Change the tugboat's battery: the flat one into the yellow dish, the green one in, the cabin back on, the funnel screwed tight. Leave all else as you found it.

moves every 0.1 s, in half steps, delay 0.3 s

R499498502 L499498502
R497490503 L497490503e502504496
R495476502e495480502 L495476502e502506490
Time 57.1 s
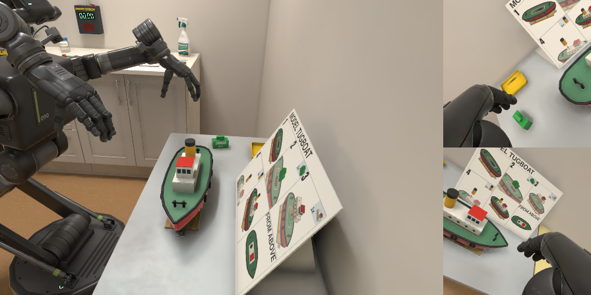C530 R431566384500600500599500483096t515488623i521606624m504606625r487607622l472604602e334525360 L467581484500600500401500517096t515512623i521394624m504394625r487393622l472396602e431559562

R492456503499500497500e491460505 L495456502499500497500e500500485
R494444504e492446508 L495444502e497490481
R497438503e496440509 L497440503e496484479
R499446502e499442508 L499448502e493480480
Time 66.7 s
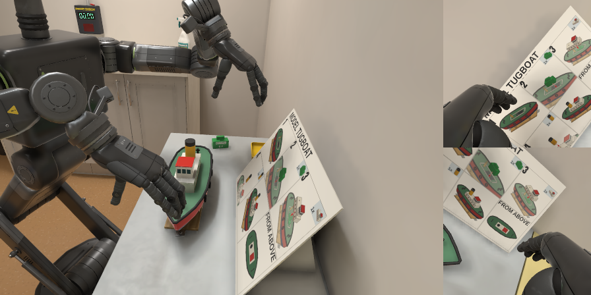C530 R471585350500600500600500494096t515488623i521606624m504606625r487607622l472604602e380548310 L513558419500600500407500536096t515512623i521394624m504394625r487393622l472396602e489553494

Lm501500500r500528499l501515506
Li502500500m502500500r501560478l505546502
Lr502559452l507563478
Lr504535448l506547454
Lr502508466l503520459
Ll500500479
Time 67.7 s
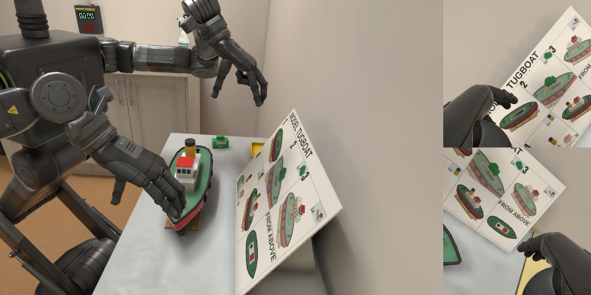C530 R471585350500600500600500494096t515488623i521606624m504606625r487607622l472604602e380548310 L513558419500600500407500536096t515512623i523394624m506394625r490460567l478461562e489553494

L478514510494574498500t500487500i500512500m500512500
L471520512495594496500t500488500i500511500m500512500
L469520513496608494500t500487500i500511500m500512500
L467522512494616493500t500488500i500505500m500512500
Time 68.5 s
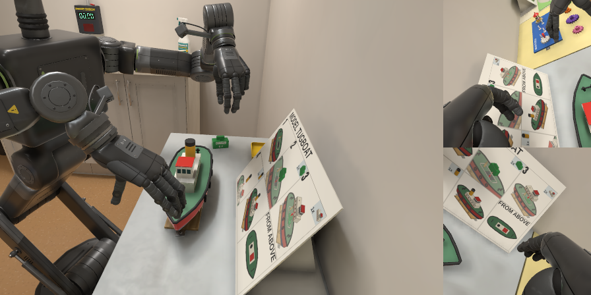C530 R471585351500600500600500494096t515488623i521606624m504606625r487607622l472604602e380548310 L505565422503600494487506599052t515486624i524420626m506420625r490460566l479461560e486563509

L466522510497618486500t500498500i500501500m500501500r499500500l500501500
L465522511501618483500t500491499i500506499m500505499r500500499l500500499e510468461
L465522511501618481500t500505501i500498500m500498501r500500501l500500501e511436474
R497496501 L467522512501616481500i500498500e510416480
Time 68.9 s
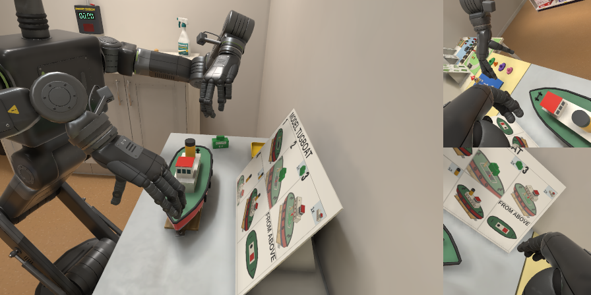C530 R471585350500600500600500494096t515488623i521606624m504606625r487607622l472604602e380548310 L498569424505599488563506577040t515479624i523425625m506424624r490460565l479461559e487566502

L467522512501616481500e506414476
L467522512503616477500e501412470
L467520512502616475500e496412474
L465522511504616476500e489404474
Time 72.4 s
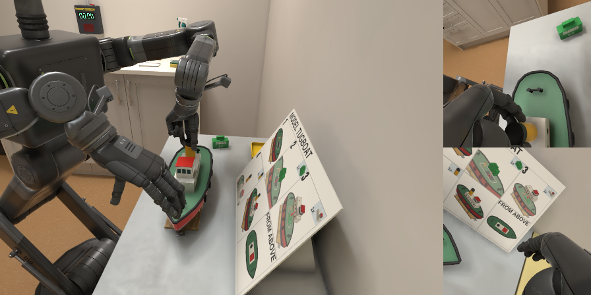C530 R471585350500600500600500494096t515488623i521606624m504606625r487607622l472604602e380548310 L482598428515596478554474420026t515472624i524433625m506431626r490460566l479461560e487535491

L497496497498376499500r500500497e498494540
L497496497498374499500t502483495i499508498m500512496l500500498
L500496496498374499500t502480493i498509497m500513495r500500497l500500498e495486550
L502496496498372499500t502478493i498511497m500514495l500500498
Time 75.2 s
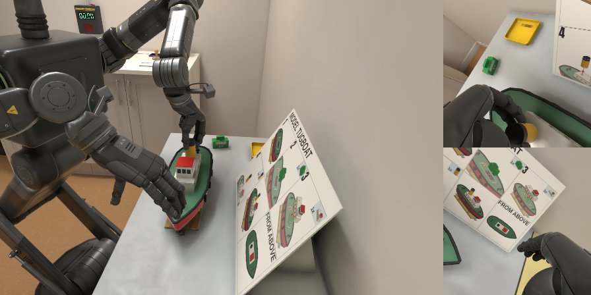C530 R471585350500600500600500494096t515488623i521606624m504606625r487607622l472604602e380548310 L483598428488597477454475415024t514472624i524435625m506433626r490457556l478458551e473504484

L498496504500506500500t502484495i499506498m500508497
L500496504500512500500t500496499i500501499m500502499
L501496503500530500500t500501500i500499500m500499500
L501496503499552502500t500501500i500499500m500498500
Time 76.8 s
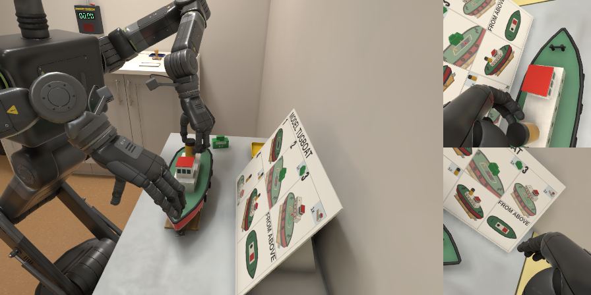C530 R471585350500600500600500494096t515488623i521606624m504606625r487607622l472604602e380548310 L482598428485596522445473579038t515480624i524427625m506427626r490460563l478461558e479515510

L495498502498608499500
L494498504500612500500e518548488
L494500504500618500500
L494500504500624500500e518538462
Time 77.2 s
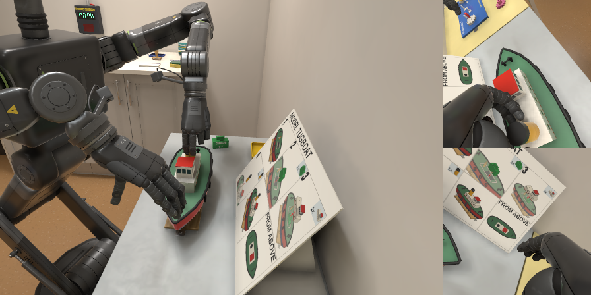C530 R471585350500600500600500494096t515488623i521606624m504606625r487607622l472604602e380547310 L482598428504596526512473596038t515480624i524427625m506427626r490460565l479461559e482526513

L496498505500626500500
L498498506500630500500e513522449
L497500507500628500500
L497498507500628500500e507512447
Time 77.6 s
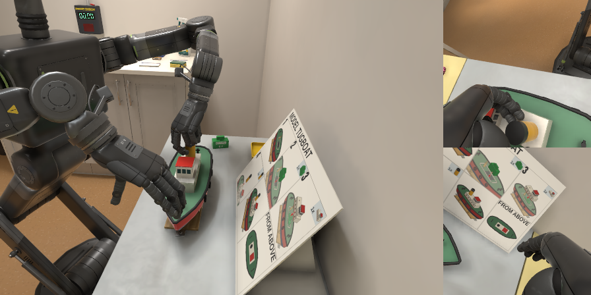C530 R471585350500600500600500494096t515488623i521606624m504606625r487607622l472604602e380547310 L482597428522596515579473555038t515480624i524427625m506427626r490460566l479461559e486534507

L500496506500628500500e504504450
L501498507503628499500
L502498505501626498500e499494461
L502500505500614500500
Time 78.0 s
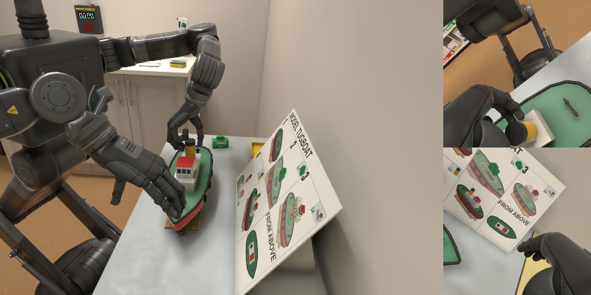C530 R471585350500600500600500494096t515488623i521606624m504606625r487607622l472604602e380548310 L482598428525596492593474473038t515480624i524427625m506427626r490460566l479461559e487537497

L502498505500592500500
L500500504501554498500
L501498503501524498500
hold
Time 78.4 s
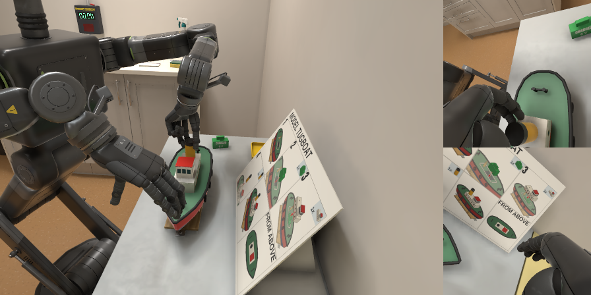C530 R470585350500600500600500494096t515488623i521606624m504606625r487607622l472604602e380547310 L482598428512596477547474416038t515480624i524427625m506427626r490460566l479461559e487537492

hold
hold
L497498501500496500500t500496500i500503500m500505499
L497500501500492500500i500504500
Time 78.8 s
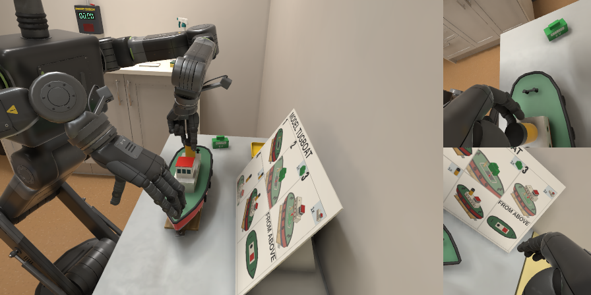C530 R471585350500600500600500494096t515488623i521606624m504606625r487607622l472604602e380547310 L482598428510597476538474411038t515480624i524427625m506427626r490460566l479461559e487537491

L497500501500492500500t500496500i500504500m500505500
L499500502500494500500t500496500i500504500m500499500
L499498502500494500500i500504500m500499500
L499498502500494500500t500497500i500504500
L497498501498490499500t500501500i499500500
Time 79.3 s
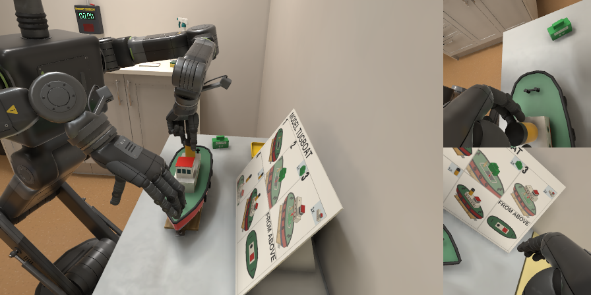C530 R471585350500600500600500494096t515488623i521606624m504606625r487607622l472604602e380547310 L482598428511597477542474413030t515476624i524431625m506431625r490460566l479461559e487537491

L497498501498484499500t500496499i499502499m500503499
L497498501500468500500t501492498i499504499m500505499r500500497l500500497e499494502
L497498501500448500500t501491498l501500497
L496496498500416500500t501490498i499506499r500500497
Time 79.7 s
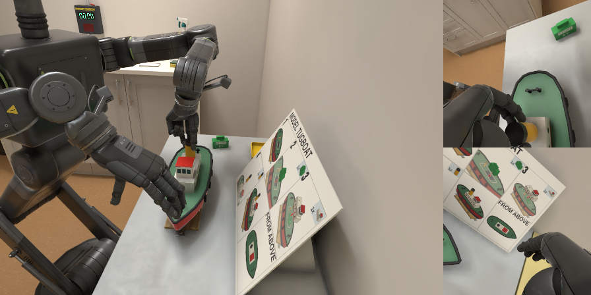C530 R471585350500600500600500494096t515488623i521606624m504606625r487607622l472604602e380547310 L482598428513597477547474416028t515474624i524432626m506430625r490460566l479461559e487537491

L496496498498390499500m500504499r500500497l501499498e501504529
L496498498498376499500l500500498e499496539
L497496497498374499500m499505498r500500497l500500498
L499496497500372500500r500500497l500500498e495490548
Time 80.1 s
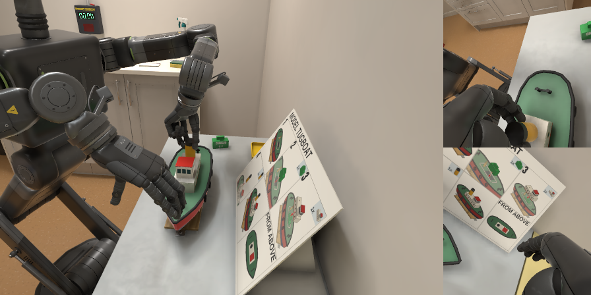C530 R471585350500600500600500494096t515488623i521606624m504606625r487607622l472604602e380548310 L482598428521597485578474444025t515472624i524432625m507431625r490460562l479461556e487537494

L500496496500372500500
L502496496498372499500m500504499r500499498l500499498e488480556
L503498497498372499500t501489497i499508498m500505499l500499498e486472550
L503496497498376499500t501491497i499507498m500503499
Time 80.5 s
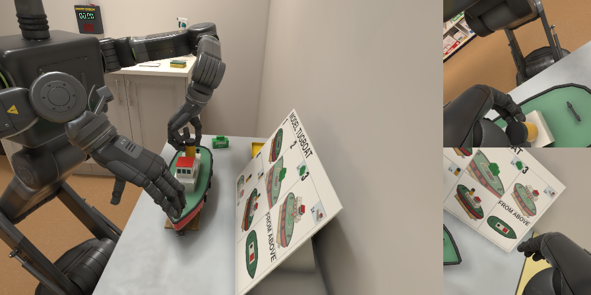C530 R471585350500600500600500494096t515488623i521606624m504606625r487607622l472604602e380548310 L482598428525596507594474524025t515472624i524432625m506431625r490460559l479460554e487535503

L505498498498378499500t501488497i499508498m500505499r500499499l500499499e480452533
L504496500498382499500t501487496m500505498l500499499e476440520
L504496500500388500500t501485496i498508498r499499499e475430503
L504496500500392500500m500505498r499499499
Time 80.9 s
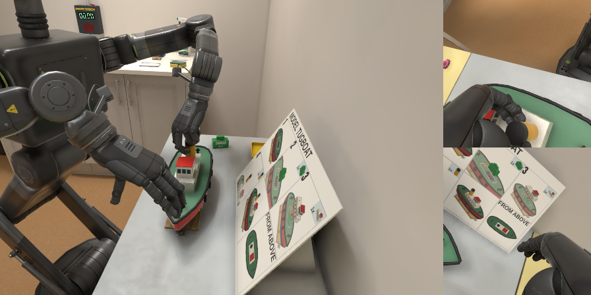C530 R470585350500600500600500494096t515488623i521606624m504606625r487607622l472604602e380547310 L482598428511596524543474587025t516472624i524433625m506432624r490459557l478459552e483528512

L504496502501392498500t500484496i498510498m500506499
L504496502501394498500
L505498504502392501500e494478472
L505498504500390500500e501492470
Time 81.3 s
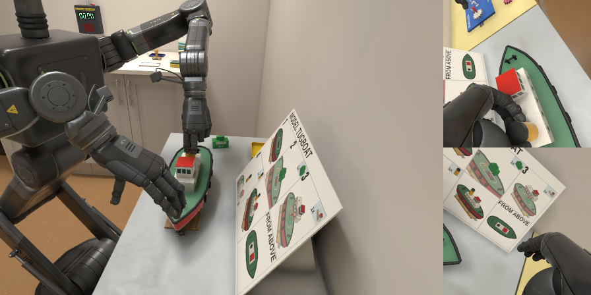C530 R470585350500600500600500494096t515488623i521606624m504606625r487607622l472604602e380547310 L482598428491597525470474592025t516472624i524433625m506433624r490458556l478458551e479516512

L504498506500384500500
L501496507503376499500
L501496507502372501500e492472432
L501498507502370501500t503483495r500499500
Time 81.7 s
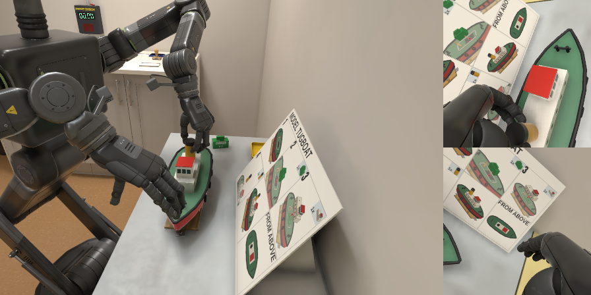C530 R470585350500600500600500494096t515488623i521606624m504606625r487607622l472604602e380548310 L482598428477597512416474547024t514473624i524434626m506433625r490458556l478458551e478512506

L499498508502370501500e491482433
L497498507502372501500e492490440
L497496507502394501500
L496496505502418501500
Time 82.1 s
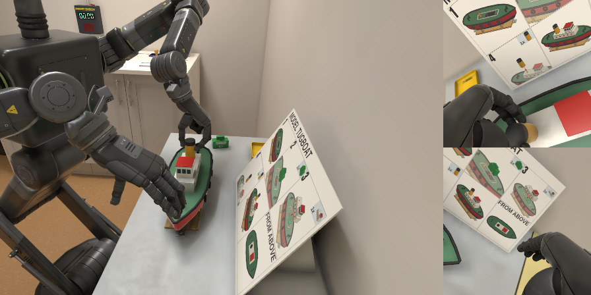C530 R470585350500600500600500494096t515488623i521606624m504606625r487607622l472604602e380547310 L482597428476596490410474466024t513473624i524435626m506433625r490458556l478458551e477508493

L498498504499452502500
L498498504499480502500
hold
Lt506483495i499508497
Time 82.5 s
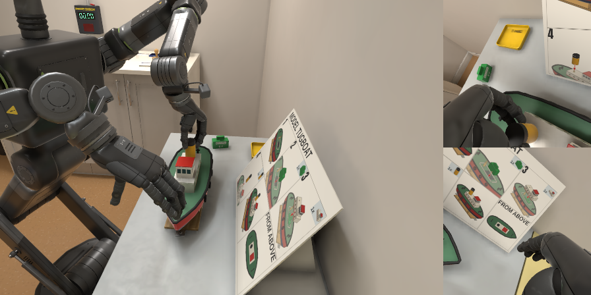C530 R471585350500600500600500494096t515488623i521606624m504606625r487607622l472604602e380548310 L482597428488597478450475417024t513473624i524434626m506433625r490457556l478458551e476508486

hold
Lt503489498i499505499m500504499
L499498502499506502500t500498500i500501500m500501500
L501498503499518502500t499501500i500499500m500499500
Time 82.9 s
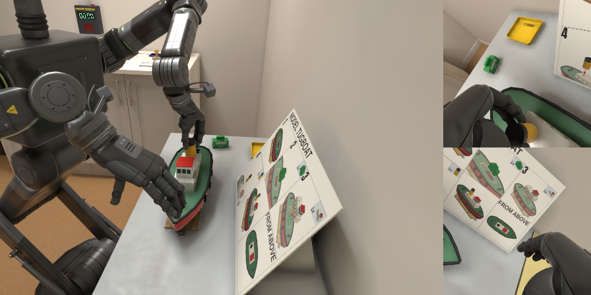C530 R470585350500600500600500494096t515488623i521606624m504606625r487607622l472604602e380548310 L482597428488597477454474415024t514473624i524434625m506433625r490457556l478458551e476508486

L499498502499536502500t499501500i500499500m500498500
L500498500500562500500t500502500i500498500m500497500e500498520
L500500500500594500500t500502499i500497500m500497500
L500500500500616500500t500505499i500494500m500495500r500501502l500501502e505504550
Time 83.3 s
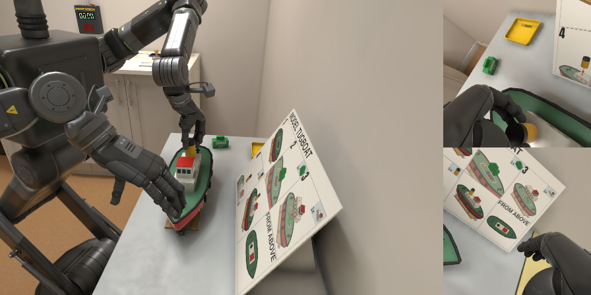C530 R471585350500600500600500494096t515488623i521606624m504606625r487607622l472604602e380548310 L483597428486597478448474419027t513475625i524433625m506432625r490457556l478458551e476508487

L500500500499626502500t501504500m500498500r500503503l501502503
L499498497500628500500i500497500m501499500r500502506l501502505e508516564
L497498497500628500500t501500500r500501504l500501503
L497498497500626500500r500500503e507528561
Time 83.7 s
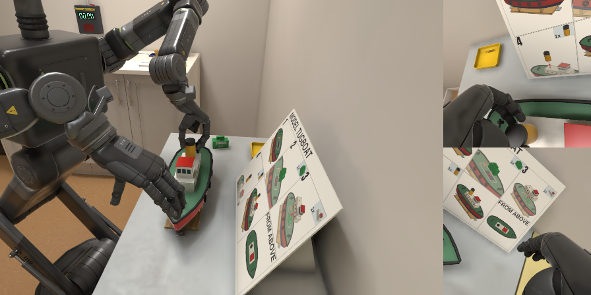C530 R471585350500600500600500494096t515488623i521606624m504606625r487607622l472604602e380547310 L483598428475597491409474468035t513478624i524429626m506427625r490458557l478459552e477509496

L496498498500618500500r500500502l500500502
L496498500498614499500t501500500r500500502
L496498500498610499500r500500502e510540539
L496500500498608499500r500500502l501500502
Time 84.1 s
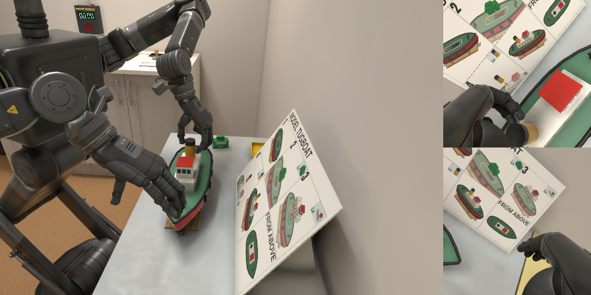C530 R471585350500600500600500494096t515488623i521606624m504606625r487607622l472604602e380548310 L483598428477596514417473549037t514479624i524427626m507427625r490460562l478460556e479515508

L496498500500608500500r500500502
L495498502500608500500
L495498502500610500500l500500501
L494498504500614500500
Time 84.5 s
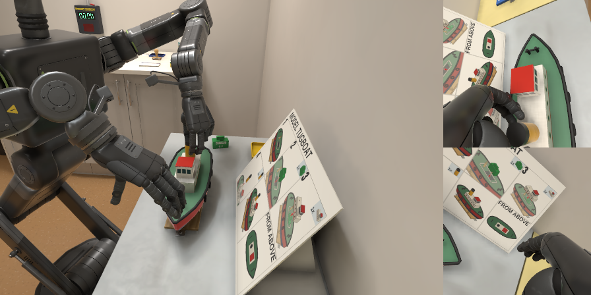C530 R471585350500600500600500494096t515488623i521606624m504606625r487607622l472604602e380547310 L482598428493596525473474593037t515479624i524427626m507427625r490460565l479461558e481523514

L494498504499620502500e517540470
L493498506499626502500
L496498505500628500500
L496500505500628500500e511520446
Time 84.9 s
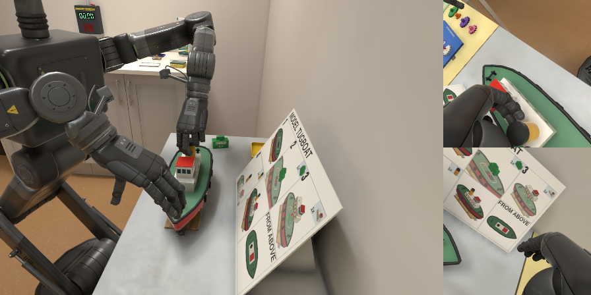C530 R471585350500600500600500494096t515488623i521606624m504606625r487607622l472604602e380547310 L482597428512596524545473585037t515479624i524427626m507427625r490460566l478461559e485533511

L498500506500628500500
L500498506500628500500e505506446
L500498506500630500500
L501498507501628498500e501498457
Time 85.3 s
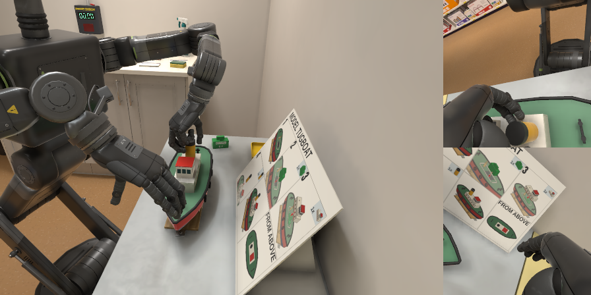C530 R471585350500600500600500494096t515488623i521606624m504606625r487607622l472604602e380548310 L482598428525597506594474521037t515479624i524427626m507427625r490460566l478461559e487537501

L501500507501624498500
L504498506501606498500e498492473
L502498505500580500500
L501498503500546500500
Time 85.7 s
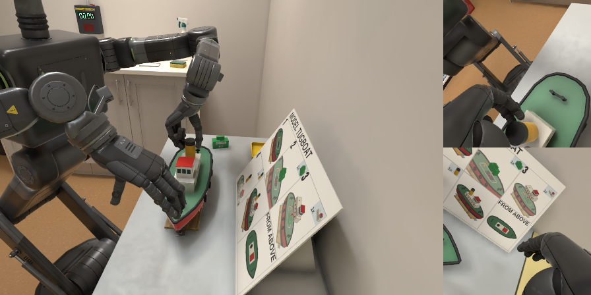C530 R471585350500600500600500494096t515488623i521606624m504606625r487607622l472604602e380548310 L482598428520597484575474440037t515479624i524427626m507427625r490460566l478461559e488538493

hold
L499498502
hold
Li500501500m500501500
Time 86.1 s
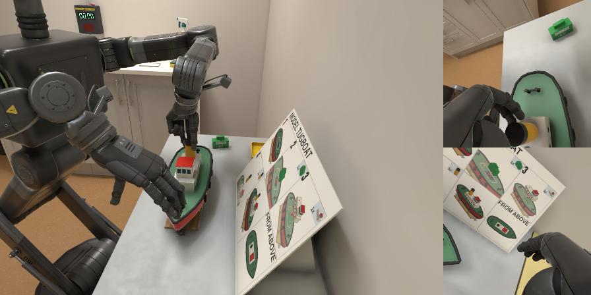C530 R471585350500600500600500494096t515488623i521606624m504606625r487607622l472604602e380547310 L482598428510597476539474412037t515479624i524427626m507427625r490460566l478461559e487538491

Lt500496500i500506500m500505500
L498498504500498500500
L500498504500496500500t500496500i500506500m500505500
L500498504500494500500t500497500i500506500m499500500
L499498502500492500500t500497501i500506500m500499500
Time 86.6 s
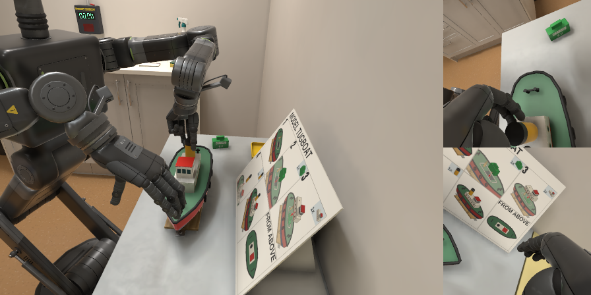C530 R471585350500600500600500494096t515488623i521606624m504606625r487607622l472604602e380547310 L482597428511597476540474412031t515476624i524431626m507430625r490460566l478461559e487538491

L497498501500488500500t500501500i500502499m500502499
L497498501500476500500t500494498i499504498m500505498r500500499l500500499
L497500501500456500500t501489497i498506498m500507498r500500497l501500497
L496498498498428499500t501494499i499504499m500505499e500496511
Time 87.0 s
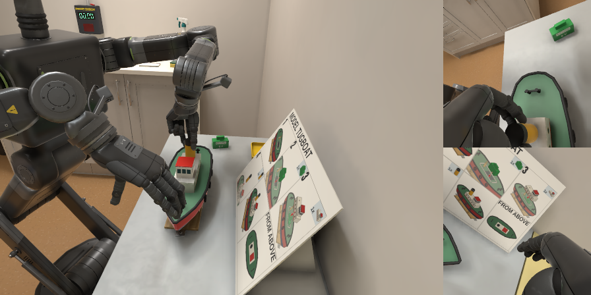C530 R471585350500600500600500494096t515488623i521606624m504606625r487607622l472604602e380547310 L482597428512597477545474414027t515475625i525434626m506431625r490460566l478461559e487538491

L496496498498398499500t501493499i499505499m500505499r500500497
L497496497498380499500t501492498i499506498m500506498r500500497l501500498
L498496495500374500500t501490498i499507498m500507498l500500498e498498540
L500496496500372500500t501488497i498508498m499508497r500500497l500500498
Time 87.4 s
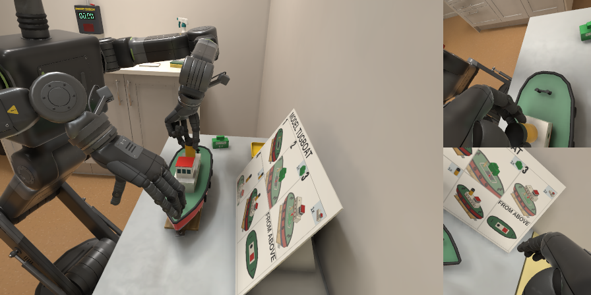C530 R471585350500600500600500494096t515488623i521606624m504606625r487607622l472604602e380548310 L482597428521597485578474443025t515473624i524435625m506432625r490460563l479461557e488538494

L502496494498370499500t501487496i498509497m499509497r500500497l500500498e493484553
L502498494498370499500t501487496l500499498
L504496495499372497500r500499498l500499498e490476556
L506496496499372497500r500499498l500499498
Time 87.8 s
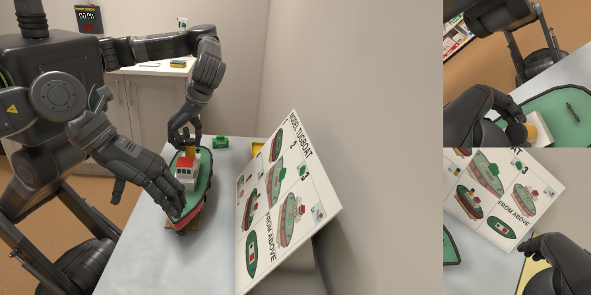C530 R471585350500600500600500494096t515488623i521606624m504606625r487607622l472604602e380547310 L482597428525597508594474524024t516472624i524434625m506432625r490460560l479460554e487537502

L507496499499376497500t500487496e482462542
L509496499499382497500e479444530
L508496501499386497500r500499499l500499499e476432516
L507496503499390497500e477436503
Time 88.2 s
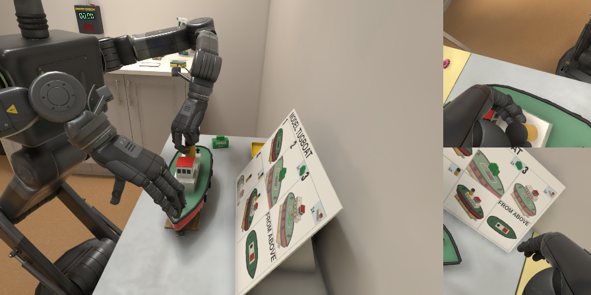C530 R470585350500600500600500494096t515488623i521606624m504606625r487607622l472604602e380548310 L482597428510596524542474587024t516473624i524435625m506433625r490459557l478459552e484532512

L507496503499392497500e480444496
L508496506501394498500t499486496i499509498r499498499e482446482
L508496508501392498500e487458473
L506496507503390499500e502490475
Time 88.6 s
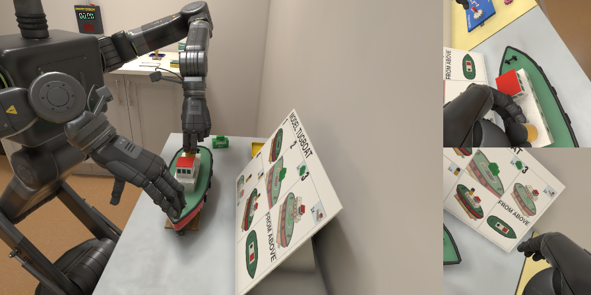C530 R470585350500600500600500494096t515488623i521606624m504606625r487607622l472604602e380548310 L482597428491597524470474592024t516473624i524435625m506433625r490459556l478458551e480520513

L505496509503386499500e507502466
L505496509501380498500e503488451
L502496510501374498500e496472438
L500496511503372499500e493472432
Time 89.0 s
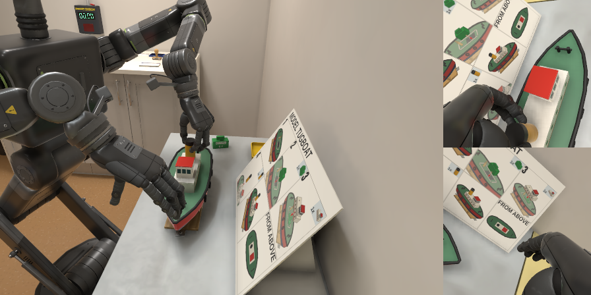C530 R470585350500600500600500494096t515488623i521606624m504606625r487607622l472604602e380548310 L482597428476596512415473546024t515473624i525436625m506433625r490457556l478458551e480517508

L500496511502372501500e495482435
L498496510502372501500e495488439
L496496509500384500500e495492450
L495496507500408500500
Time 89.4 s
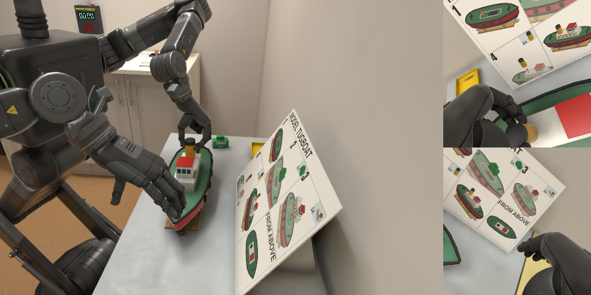C530 R471585350500600500600500494096t515488623i521606624m504606625r487607622l472604602e380547310 L483597428476597490410474465024t515474624i525436625m506433625r490457556l478458551e479512496

L496496505500440500500
L498496504499470502500
L498496504
hold
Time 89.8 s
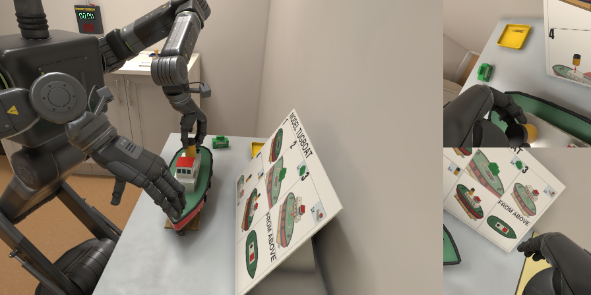C530 R471585350500600500600500494096t515488623i521606624m504606625r487607622l472604602e380547310 L483597428488597478451474417024t514474624i525436625m506433625r490457556l478458551e478511488

L498496504500502500500
Lt501488497i498505498m500506498
L498496504500504500500t500495499i499502499m500502499
L498496504500512500500t500501500i500499500m500499500
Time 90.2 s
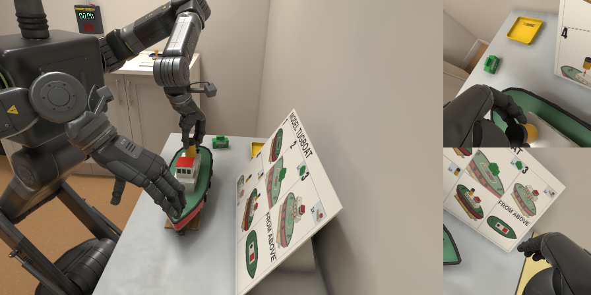C530 R471585350500600500600500494096t515488623i521606624m504606625r487607622l472604602e380547310 L483597428488597477454474415024t514474624i525436625m506433625r490457556l478458551e478511488

L498496504500530500500t500501500
L499496502498550499500t500502500i500498500m500498500
L502498501497580501500t499502500i500498500m500497500
L503500499499606502500t499503500i500496500m500496500e503504545
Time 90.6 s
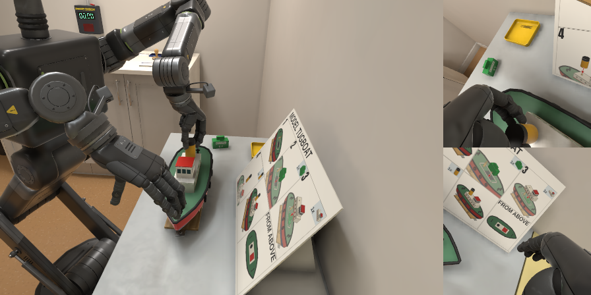C530 R471585350500600500600500494096t515488623i521606624m504606625r487607622l472604602e380547310 L483597428486597479446475420027t515476624i525435625m506432625r490457556l478458551e478511489

L501500498500624500500
L499498497498628499500t500502500i500497500r500501501l500500501e503512562
L497498497498628499500t501500500i500497500m500499500r500502504l500502504
L499498497500628500500t501500500i499497500l500501503
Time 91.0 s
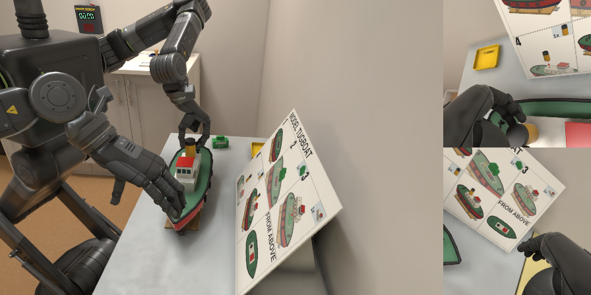C530 R471585350500600500600500494096t515488623i521606624m504606625r487607622l472604602e380548310 L483597428475596492408474470034t514478624i525431625m506429625r490457556l478458551e479513497

L496500498500624500500r500501507l501502505e505532556
L496498498498620499500m501499500l501500503
L496498500498616499500l500500503
L496498500498610499500r500500502l500500502e506534526
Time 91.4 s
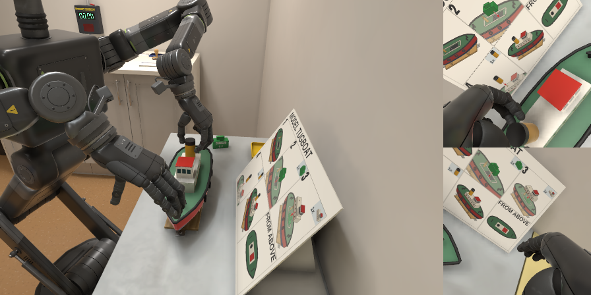C530 R471585350500600500600500494096t515488623i521606624m504606625r487607622l472604602e380548310 L483597428477596514418473551036t515479624i524428625m506428625r490459560l478460554e480518509

L496498500500610500500r500500502e514552514
L494498500500612500500l501500501e524590510
L495498502499616502500l501500501e525606502
L496500505499618502500
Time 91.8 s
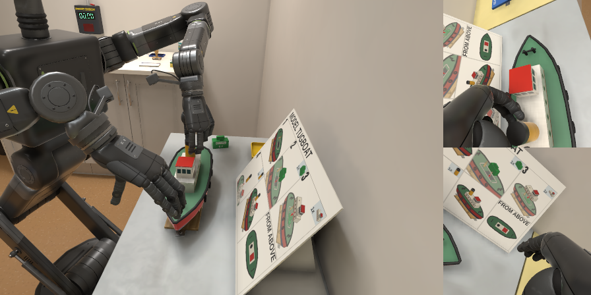C530 R471585350500600500600500494096t515488623i521606624m504606625r487607622l472604602e380548310 L482597428494596526477473594037t515479624i524427625m507427625r490459565l478460558e482525515

L496498505498622499500r500501501
L494498504498626499500l500501501
L494498504500626500500e511516446
L496500505500630500500
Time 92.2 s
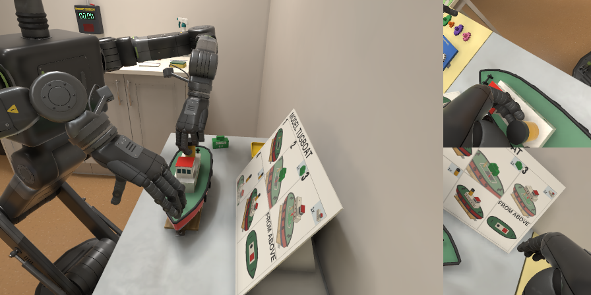C530 R471585350500600500600500494096t515488623i521606624m504606625r487607622l472604602e380547310 L482597428514597522553474581037t515479624i524427625m507427625r490459566l479460559e486541512

L497498507500630500500e507496442
L499498508500630500500e504490443
L501498507501628498500e502488449
L500498506501628498500
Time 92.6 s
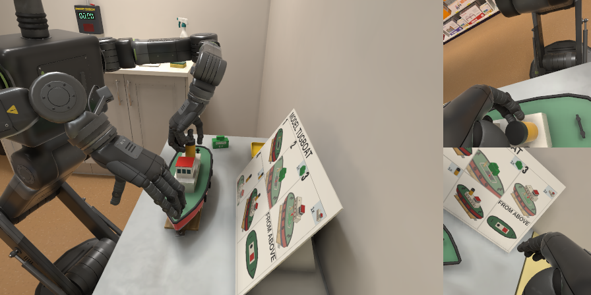C530 R471585350500600500600500494096t515488623i521606624m504606625r487607622l472604602e380547310 L482597428525597503596475511037t515479624i524427625m507427625r490460566l478461560e488544502

L502498505501624498500e497476464
L502498505500608500500e496470472
L503498503500586500500
L500498504500550500500
